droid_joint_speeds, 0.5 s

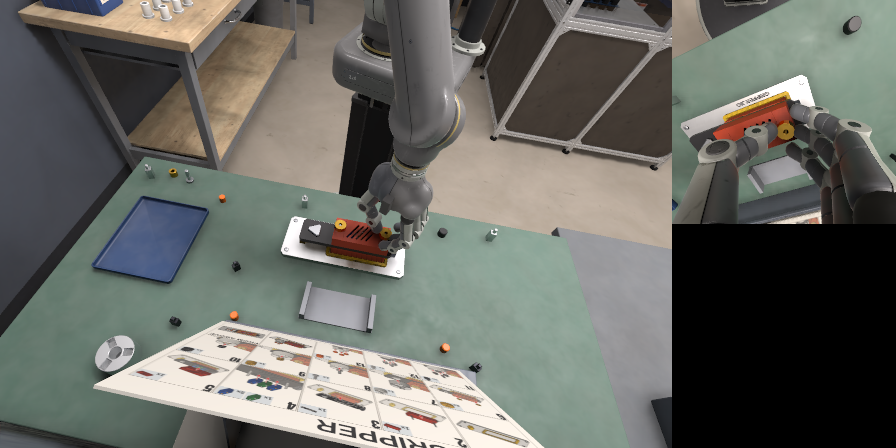R joints 8 33 39 132 -54 33 -24, 400 182 99, 0 0 -100, 11 99 0, 20, tips 0 -21 175, 30 16 176, 0 23 178, -30 14 176. Torso joints 863. Base. Camera 817 231 641, -56 -22 -80, -47 88 9

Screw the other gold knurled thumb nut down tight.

[-0.38, -0.12, -0.42, 0.00, 0.51, -0.15, 1.63, 0.96, 0.000, -0.004, 0.001, 0.000, 0.005, 0.002, 0.000, 0.006, 0.001, 0.000, 0.002, 0.002, 0.000, 0.000, 0.000, 0.000]
